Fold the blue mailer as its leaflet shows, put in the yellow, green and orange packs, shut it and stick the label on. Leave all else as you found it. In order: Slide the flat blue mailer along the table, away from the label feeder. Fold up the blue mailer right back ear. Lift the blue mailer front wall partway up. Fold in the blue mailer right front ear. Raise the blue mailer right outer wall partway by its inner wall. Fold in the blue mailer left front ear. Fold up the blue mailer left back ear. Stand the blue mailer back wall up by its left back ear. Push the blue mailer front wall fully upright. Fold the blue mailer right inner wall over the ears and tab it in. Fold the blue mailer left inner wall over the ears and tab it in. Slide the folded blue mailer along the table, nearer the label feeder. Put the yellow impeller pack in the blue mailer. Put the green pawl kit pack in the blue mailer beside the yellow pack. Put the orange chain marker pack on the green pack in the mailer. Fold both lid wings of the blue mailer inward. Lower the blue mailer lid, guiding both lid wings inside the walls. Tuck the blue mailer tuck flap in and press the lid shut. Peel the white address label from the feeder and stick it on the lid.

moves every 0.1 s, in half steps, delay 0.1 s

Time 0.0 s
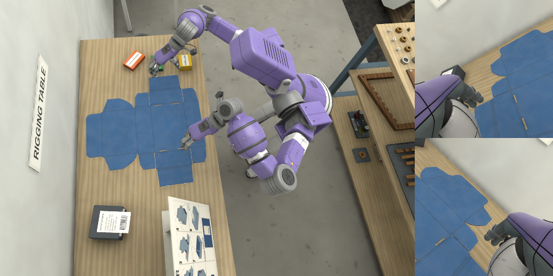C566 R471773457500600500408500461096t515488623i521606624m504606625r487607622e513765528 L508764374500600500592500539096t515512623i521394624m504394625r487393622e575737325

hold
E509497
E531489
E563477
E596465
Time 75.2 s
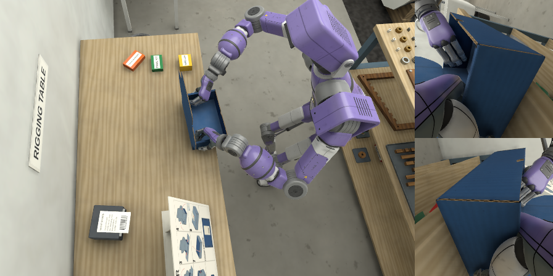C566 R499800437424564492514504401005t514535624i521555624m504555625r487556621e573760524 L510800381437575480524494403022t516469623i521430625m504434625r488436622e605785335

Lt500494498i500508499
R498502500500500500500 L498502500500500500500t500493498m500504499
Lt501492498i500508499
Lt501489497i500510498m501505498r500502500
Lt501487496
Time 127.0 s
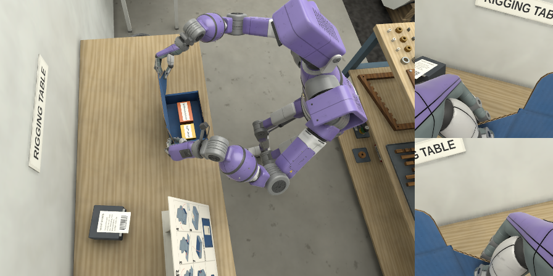C566 R471761441482570431406509533000t515540624i517551625m505552625r487552622e549760516 L484761369460570559577492563000t515462624i522450625m504449624r486448622e581770336

R522502492496554489500 L516500513510444492500
R520502489493554491500 L514500515509446493500
R519502487491554492500t502532484i499486494 L513500519511446496500
R517502487491552492500 L511500518511446496500
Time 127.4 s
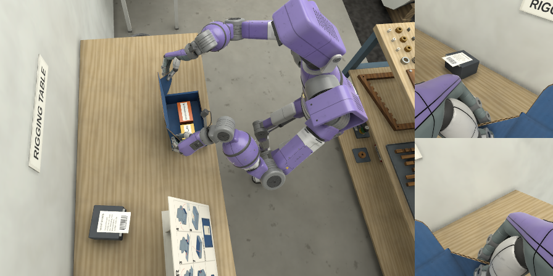C566 R475761440462569438424515563000t515539624i521550625m505552625r487552622e547764508 L487761371444569545550485585000t515462624i522451625m505448624r487448622e577774344

R515500484491552492500 L509500520511446496500t504469485i498515492m500505498r502509496
R516500480491548494500t502525489i500491496m500494497r501495498e478504437 L508500522511450498500t503476490i498511495m500504499r502507497
R519500475496524497500t501509497i500497499m500498499r501498499e487500459 L509498530506476501500t501491498i500504499m500501500r501503499
R520498469502494500500t501500500i500501500m500501500r500499500e496500487 L508496536498506502500t501500500i502499500m500499500r499500500
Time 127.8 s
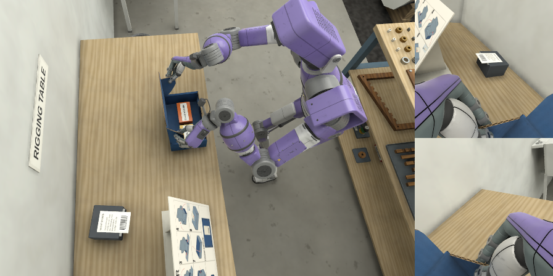C566 R478760436447568449446519582000t515538624i521553626m505553625r487552622e543765496 L489760376433568530523480595000t515463624i521448626m504448624r487448622e571775354

R517498471506472503500t500499500i499501500r500501500e504500511 L507498532494528501500t500501500r499498500
R514500478507460505500t499498500i500499499m500501500r500503500e509500530 L506500525491540503500t499502499i500500499m500499499r499496500
R511502482507458505500t499498500i500497498m500500499r500504500e512500539 L505500519491542503500t499502499i499504498m500498499r500496500
R509502485507458505500i500494497 L503500517491542503500i499507497
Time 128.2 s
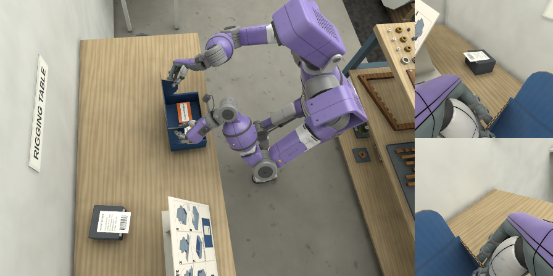C566 R481760433458569442427512567011t517533625i521563627m505556626r487555622e544764501 L491760380441569541546487588011t516468624i522437628m504446624r486445622e574775350

R506502487505460505500t497495499i500501498m500507499r500508500 L500502514491540503500t498505499i499500496m500491500r501492500
R506502487503462505500t496489498i501506498m500513499r500514500 L500502512493536503500t498511499i499494497m500486501r501487500
R504504489505460505500t496483498i501510497m500518499r500518500 L500504510493540503500t498516499i499488496m500483501r501483499
R501504492505458505500t498484498i501506496m500513500 L501504504493544503500t499515499i499493496m500488501
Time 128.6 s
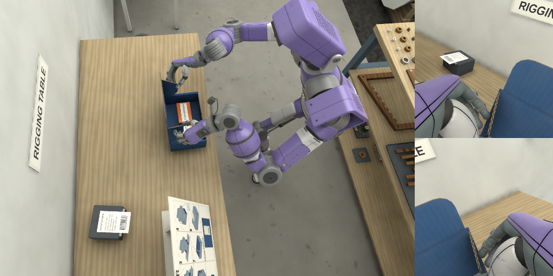C566 R482760432472571436411506546038t514520624i521575625m505571625r487571622e547763509 L491760382452571551568493573039t514481624i521424625m504430625r488430622e578775344

R503502496505456505500t500493500i501503497r501507500 L502502500491544503500t500504501r500493500e521488463
R502502498507456505500t501501500m499501500 L500502500491542503500t501498501r500497500
R500500500507456507500t501504501i501496499 L500500500491542503500t501495501i500504500
R501494504505460507500t501504500i501499501m500499500r500499500 L503496496493540503500t501496500i501502501r500501500
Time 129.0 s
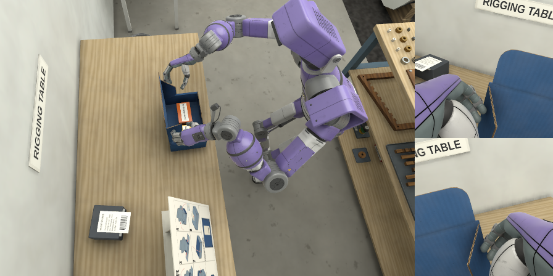C566 R483761432490574433401501516043t514518624i521577623m504574625r488575622e550761515 L492761382468574559587499549042t515481624i520422623m504427625r488425622e582772337

R503468527503476505500t501503500i500497502 L512470476497524504500i501504503r500501500
R506442550503488505500e507458542 L522444455497512504500
R506442550510484514500i500497501 L522440457486514512500t500499500i501503501
R504454537518474527500t500501501i500497501 L516454468474524522500i500499500
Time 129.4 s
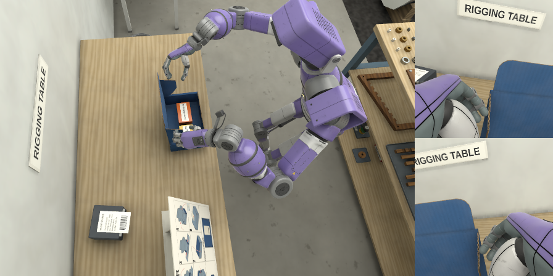C566 R484751440493576435400494504039t515520624i521575625m504574625r488574622e551754523 L496751375471576559592505539039t515480624i521425625m504427625r488426622e584767330

R501474518522468536500t500505500m500498500 L507474483467532527500t500494499i500502500m500501500
R499486506523466541500t500500501i500499500m500499500 L501486492462534530500t499500500
R500492500525464543500t500499500i500499500 L500490498462536532500t500496499
R502492500525464543500 L502492500462536532500t500503500
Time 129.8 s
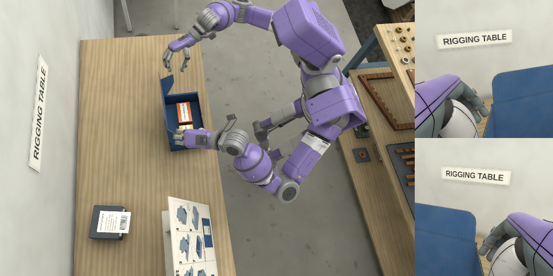C566 R484747442483584448411464472037t515521625i521573625m504572625r488574622e554751528 L497747372466584543593536505035t515477624i521426625m504427625r488426622e587764325

R502494500525464543500t500499500 L502494500462536532500
R502494502525464543500 L502494500462538532500t500503501
R500494502525464543500 L500494498462536532500
R500492502525464543500 L500494498462536530500
